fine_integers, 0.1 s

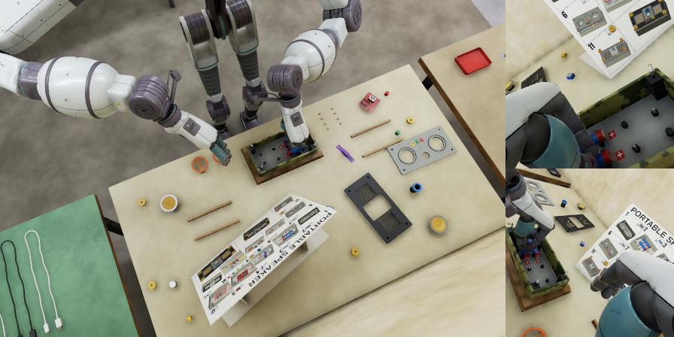R 438 -236 192, -1 0 -100, 82 57 -1, 119, tips 21 -14 152, 30 130 154, 6 130 155. L 480 40 46, -5 1 -100, -100 -7 5, 0, tips 18 -51 152, 26 -66 155, 8 -54 89. Base. Camera 861 -262 1185, -29 12 -95, 41 91 -1
43799,-23593,19187,-14551,-27702,43,11900,2130,-1354,15192,2992,12962,15359,576,13029,15450,47999,3968,4616,22810,-21226,-672,0,1786,-5145,15244,2551,-6624,15539,837,-5434,8941,0,0,0

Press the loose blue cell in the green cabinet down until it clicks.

43985,-23615,19218,-14551,-27701,36,11900,2125,-1344,15195,2996,12954,15362,572,13021,15453,47990,3970,4767,22765,-21240,-740,0,2186,-5296,15194,2601,-6024,15339,835,-5430,8938,-2,-10,-1
